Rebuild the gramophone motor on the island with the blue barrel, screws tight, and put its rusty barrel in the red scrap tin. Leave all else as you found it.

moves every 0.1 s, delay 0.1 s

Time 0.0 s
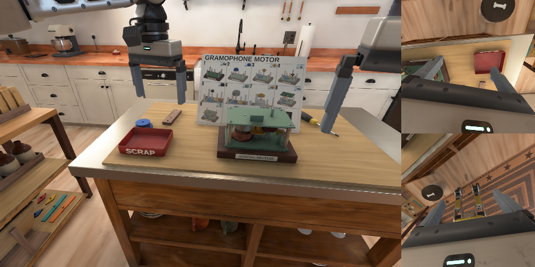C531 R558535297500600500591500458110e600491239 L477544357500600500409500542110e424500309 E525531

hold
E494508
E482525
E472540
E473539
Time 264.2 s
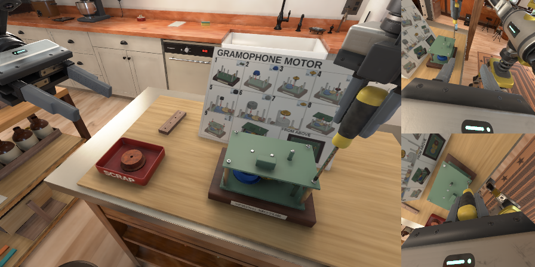C541 R559547303501600501568500427029e610508254 L462540309589535470468500405059e377535264 E518541

R500500500500444499500
R499500501500465500500
R500500500499487500500
hold
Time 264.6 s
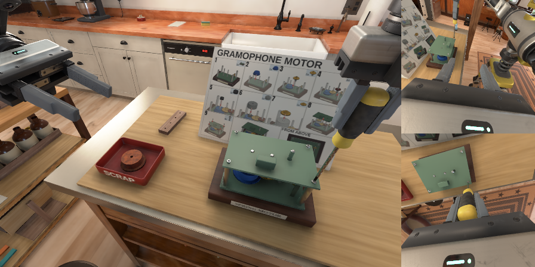C541 R559547303501600501596500472029e611511255 L462540309589535470468500405059e377535264 E518541

R500500500500500500500
hold
R500504500
R500507500500504500500
R500506500500525500500e500495497
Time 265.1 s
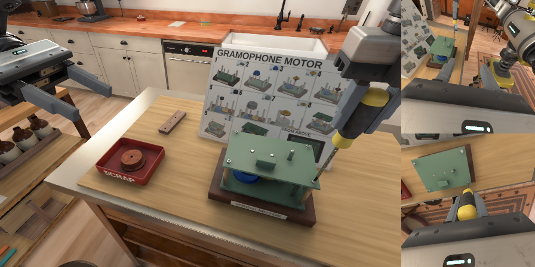C541 R560548303501600502595500470029e611511255 L462540309589535470468500405059e377535264 E518541

R500504500500547500500e499491497
R500503500500558500500e498491497
R500503500500560500500
R500503500500561500500
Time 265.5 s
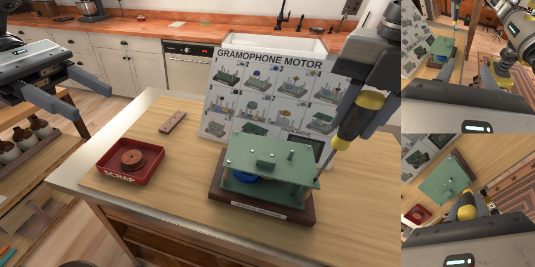C541 R560548303502600501548500412029e610507254 L462539309589535470468500405059e377535265 E518541

R500503499500561501500e498491497
R500503499500561501500
R500503499500561501500
R500503500499561500500e497490496
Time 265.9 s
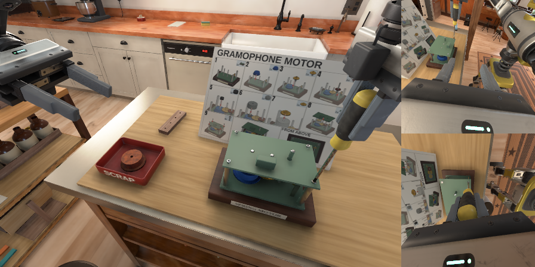C541 R560549303502600500461501408029e609503253 L462540309589535470468500405059e377535265 E518541

R500503500499561500500
R499503500499561500500
R499503499500561500500e497489495
R499503499500560501500
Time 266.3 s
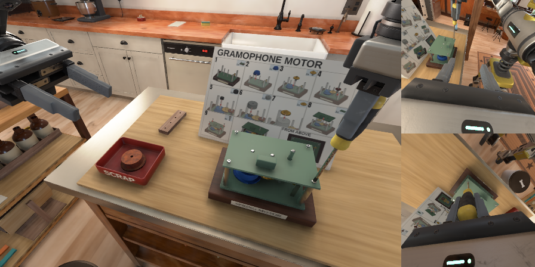C541 R559549303501600499404500473029e608498251 L462539309589535470468500405059e377535265 E518541

R500503500500560501500
R499503500499561501500e495488494
R499503500499561500500
R499503500500561500500
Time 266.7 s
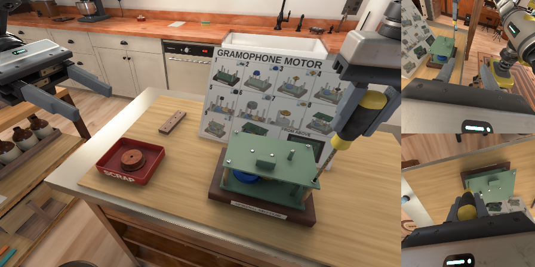C541 R559548303499600499419500558029e606493248 L462539309589535470468500405059e377535265 E518541

R500503500500561501500
R500503500500561501500e493486493
R499503500500560500500
R499503500499560500500
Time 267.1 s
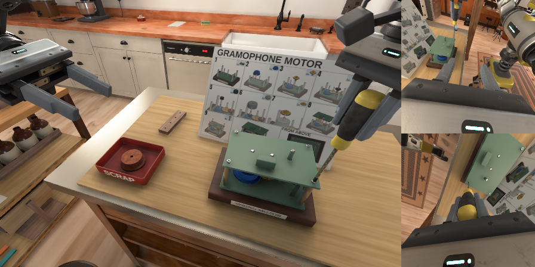C541 R559549303498600500484499599029e603487245 L462539309589535470468500405059e377535265 E518541

R500503501500557501500
R500499500500536501500
R500495500500510500500
R499494500499478500500
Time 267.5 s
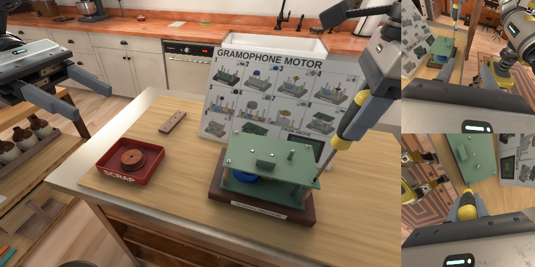C541 R559548303499600501546499589029e600484243 L462539309589535470468500405059e377535264 E518541

R499496500499453500500e507509505
R501500500500442500500e509512506
R501500500500440500500
R500500499500440500500
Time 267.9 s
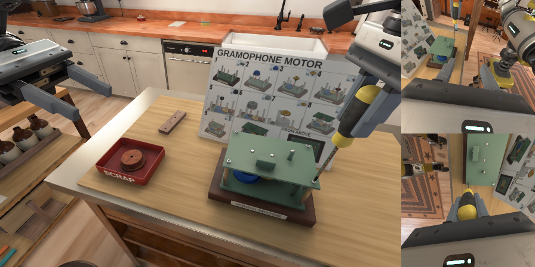C541 R559547303498600500480500598029e604489246 L462539309589535470468500405059e377535264 E518541

R500500500500440500500
R500500500500440500500e505512506
R500500500500440500500
R500500500500440500500
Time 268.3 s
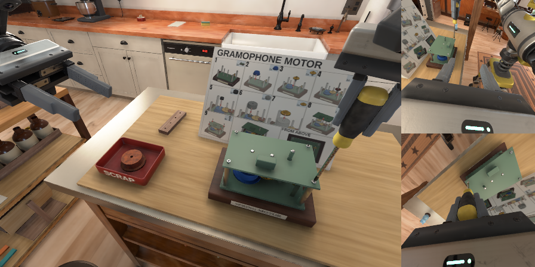C541 R559547303499600498406500535029e606495249 L462539309589535470468500405059e377535264 E518541

R500500500500440500500
R500500500500440500500e503509505
R500500500500440500500
R500500500500440500500
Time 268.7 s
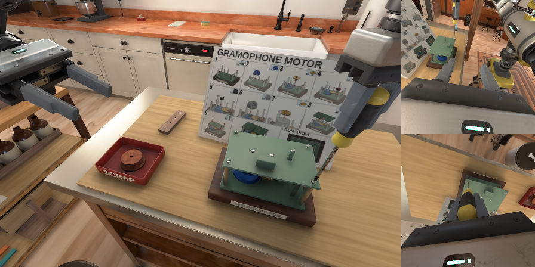C541 R559547303501600498414500449029e608500251 L462539309589535470468500405059e377535264 E518541

R501500500500440500500
R500500500500440500500e503509503
R500500500500440500500
R500500500499440500500
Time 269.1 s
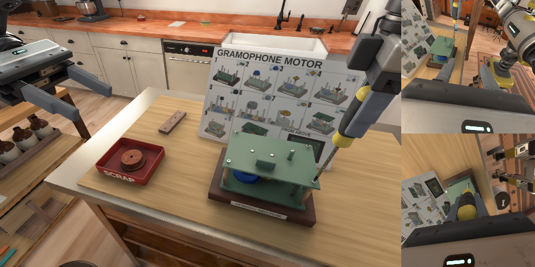C541 R559547303502600500474500403029e609504253 L462539309589535470468500405059e377535264 E518541

R500500500499440500500e502509503
R500500500500440500500
R500500500500440500500
R500500500500440500500e502509503
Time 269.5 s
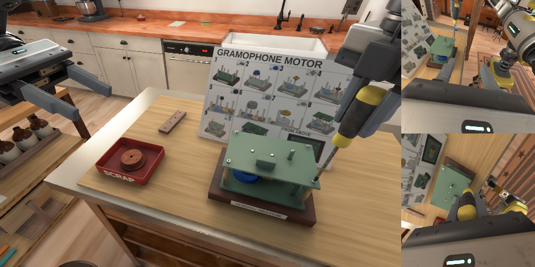C541 R560547303502600501559500419029e610509255 L462539309589535470468500405059e377535264 E518541

R500501501500444500500
R500504500500464500500
R500508500500491500500
R500506500500523500500
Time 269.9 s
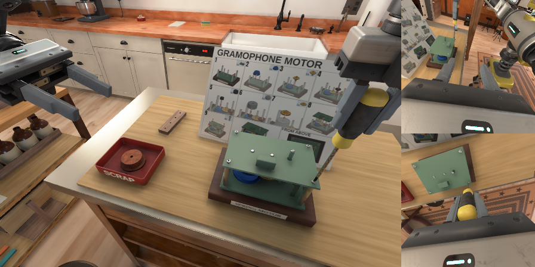C541 R560548303501600502596500471029e611512255 L462539309589535470468500405059e377535264 E518541

R500504500500547500500e499492498
R500503500499558500500e498490497
R500503500499561500500
R500503499500561500500
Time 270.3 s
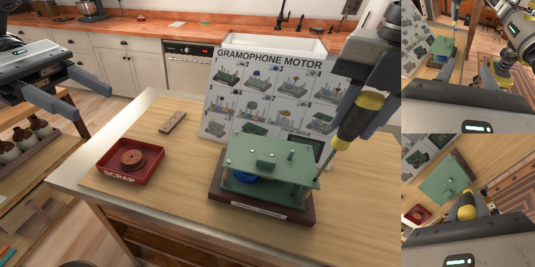C541 R560549303502600501557500418029e610508254 L462540309589535470468500405059e377535265 E518541

R500503499500561500500e498490497
R500503499500561501500
R500503500499562501500
R500503500499562501500e497490497
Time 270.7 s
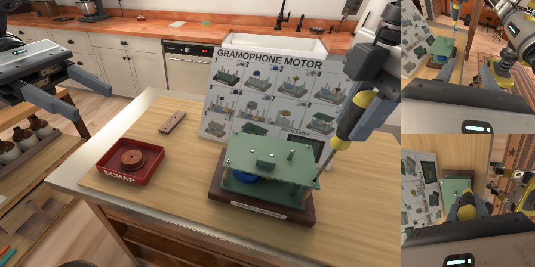C541 R560549303502600500461500408029e610504253 L462540309589535470468500405059e377535265 E518541

R499503500499561500500
R499503499500561500500
R499503499500561500500
R500503500500561501500e497489494
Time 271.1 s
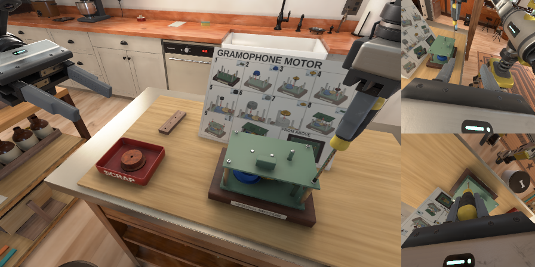C541 R560549303501600499407501462029e608500251 L462540309589535470468500405059e377535265 E518541

R499503500499561501500
R499503500499561500500
R499503500500561500500e496488494
R499503500500561501500
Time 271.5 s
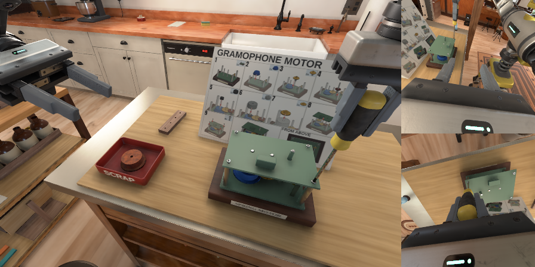C541 R559549303499600499413500548029e607495249 L462539309589535470468500405059e377535264 E518541

R500503500500561501500
R499503500500561501500e493486493
R499503500499562500500
R499503501499562500500
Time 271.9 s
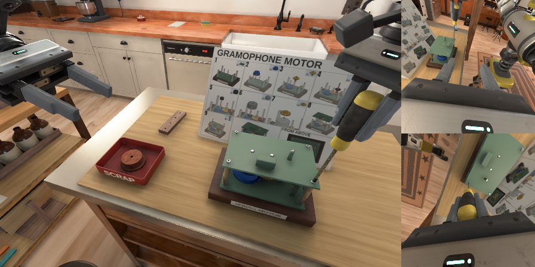C541 R559549303498600500483499599029e604489246 L462539309589535470468500405059e377535265 E518541

R500503500500557501500
R500503500500536501500
R500503500500514501500
hold
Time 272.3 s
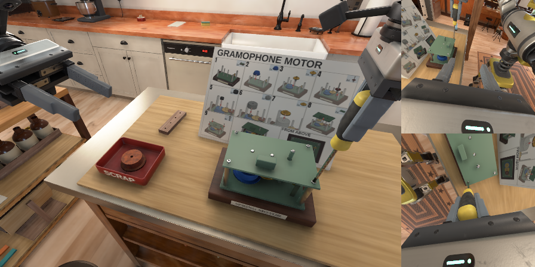C541 R559549303499600502546499589029e602485244 L462539309589535470468500405059e377535265 E518541

hold
R500499500
R500495500499496500500
R499494500499476500500
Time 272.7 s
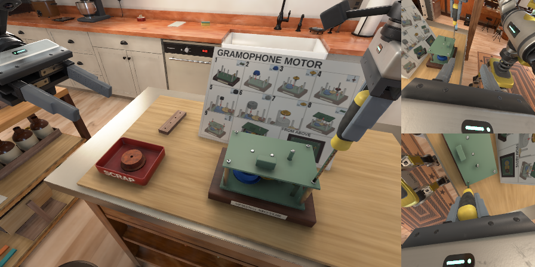C541 R559548303498600501545500589029e602485244 L462539309589535470468500405059e377535264 E518541

R499497500500453500500e506508505
R500499500500442500500
R501500500500440500500
R500500500500440500500
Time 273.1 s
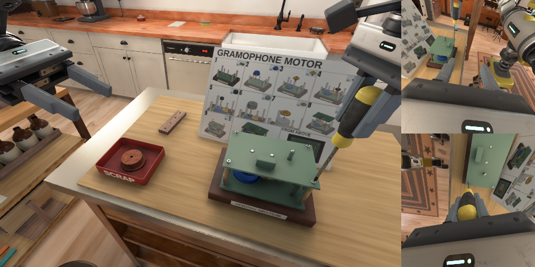C541 R559547303498600499459500591029e605491246 L462539309589535470468500405059e377535264 E518541

R500500500500440500500
R500500500500440500500e504511506
R500500500500440500500
R500500500500440500500
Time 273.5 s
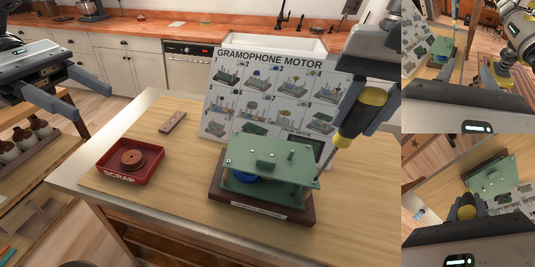C541 R559547303500600498403500525029e607496249 L462539309589535470468500405059e377535264 E518541

R501500500500440500500
R501500500500440500500e503509504
R500500500500440500500
R499500499500440500500
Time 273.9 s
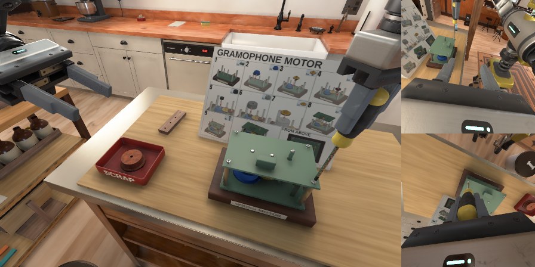C541 R559547303501600499420500440029e608501252 L462539309589535470468500405059e377535264 E518541

R500500500500440500500
R501500500500440500500e502509504
R500500500499440500500
R500500500500440500500
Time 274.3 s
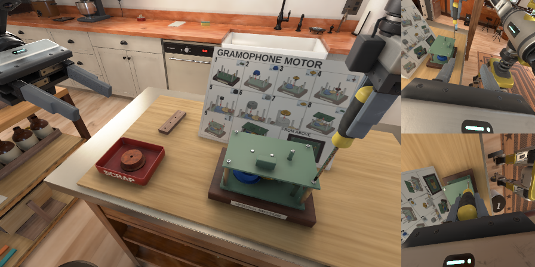C541 R560547303502600500485500401029e609505254 L462539309589535470468500405059e377535264 E518541

R500501500500440500500e502509503
R500500500500440500500
R499500500500440500500
R500500501500440500500e502508503
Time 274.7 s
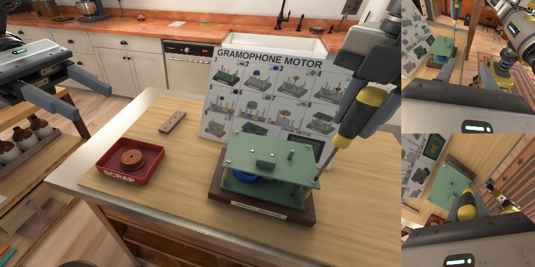C541 R559547303501600501568500427029e611510255 L462539309589535470468500405059e377535264 E518541

R500501501500444499500e501502500
R500504500500465500500e501498498
R500507499500491500500e501497497
R500505500500521500500e500495498
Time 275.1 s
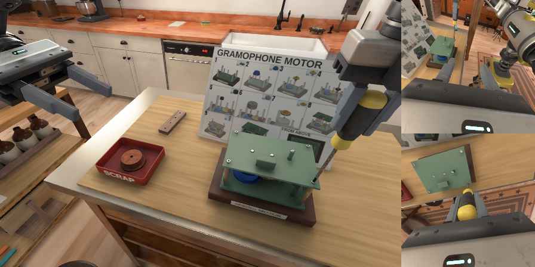C541 R560549303501600502595500470029e611510254 L462540309589535470468500405059e377535264 E518541

R500504500499544500500e498493498
R500504500499555500500e498492498
R500503499500557500500e498492498
R500503499500558500500
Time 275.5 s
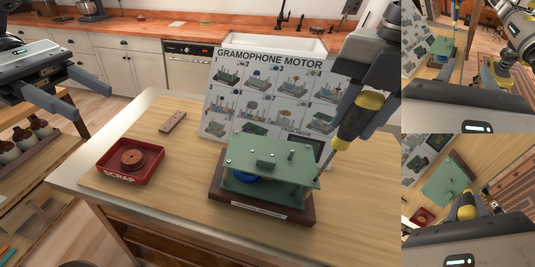C541 R560549303502600501551500414029e610506253 L462540309589535470468500405059e377535264 E518541

R500503500499558501500
R500503500499558501500e497490497
R499503499500557500500
R499503499500557500500
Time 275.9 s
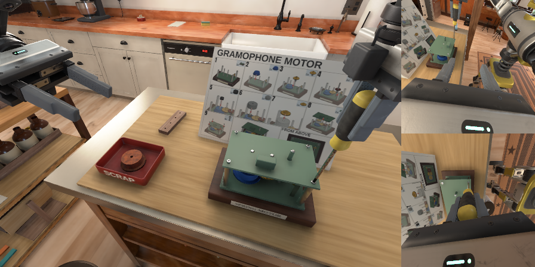C541 R560549303502600500470500405029e609502252 L462540309589535470468500405059e377535265 E518541

R500503500499558500500
R500503500499558501500e497490496
R499503499500558501500
R499503499500558500500
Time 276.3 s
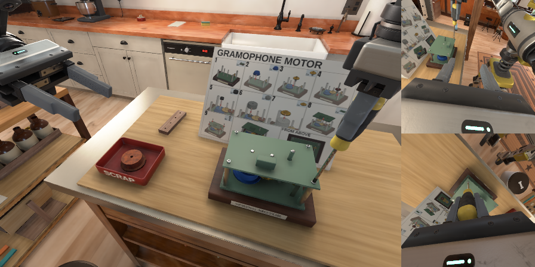C541 R560549303501600499405500469029e608498250 L462540309589535470468500405059e377535265 E518541

R499503500499558500500
R499503500499557501500
R499503500500553501500
R500503500500535500500
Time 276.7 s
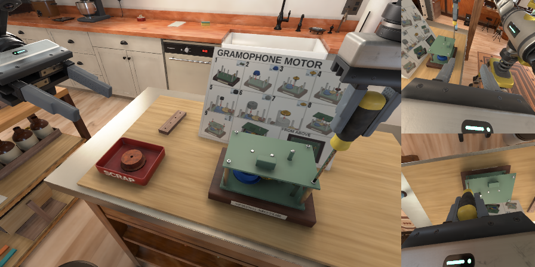C541 R559549303500600499408500538029e606494249 L462540309589535470468500405059e377535265 E518541

R500503500
hold
hold
R500504500500520501500
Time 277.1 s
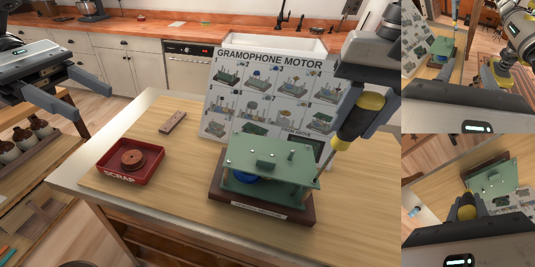C541 R559549303499600499414500551029e606494248 L462540309589535470468500405059e377535265 E518541

R500504500500538501500
R500504500499546501500
R500505500499547501500e494490496
R500505500499547500500
